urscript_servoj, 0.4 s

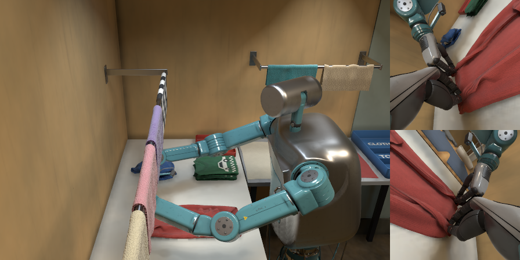R joints 74 6 -48 45 69 -62 -59, 676 -34 30, 21 0 -98, 23 97 5, 0, tips 16 41 123, 21 55 125, 4 54 124. L joints 73 11 -47 50 70 -63 -59, 676 68 31, 21 1 -98, -24 97 -5, 0, tips 15 -43 123, 21 -56 125, 4 -52 124. Torso joints 223. Base. Camera 467 1136 986, 0 -89 -45, -100 0 0
servoj([1.2965, 0.0974, -0.8328, 0.7906, 1.2092, -1.0787, -1.0295]) # right
rq_move(255) # right
set_thumb([0.016, 0.041, 0.123]) # right
set_index([0.021, 0.055, 0.125]) # right
set_middle([0.004, 0.054, 0.124]) # right
servoj([1.2678, 0.1844, -0.8157, 0.8758, 1.2241, -1.1031, -1.0289]) # left
rq_move(255) # left
set_thumb([0.015, -0.043, 0.123]) # left
set_index([0.021, -0.056, 0.125]) # left
set_middle([0.004, -0.052, 0.124]) # left
set_torso([0.223])
set_base([0.000, 0.000, 0.0000])

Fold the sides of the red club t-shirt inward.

servoj([1.2952, 0.1016, -0.8316, 0.7946, 1.2100, -1.0805, -1.0302]) # right
rq_move(231) # right
set_thumb([0.016, 0.033, 0.124]) # right
set_index([0.021, 0.061, 0.125]) # right
set_middle([0.004, 0.062, 0.125]) # right
servoj([1.2653, 0.1895, -0.8134, 0.8777, 1.2264, -1.1042, -1.0330]) # left
rq_move(218) # left
set_thumb([0.015, -0.031, 0.124]) # left
set_index([0.021, -0.062, 0.126]) # left
set_middle([0.004, -0.063, 0.125]) # left
set_base([0.000, 0.000, -0.0002])
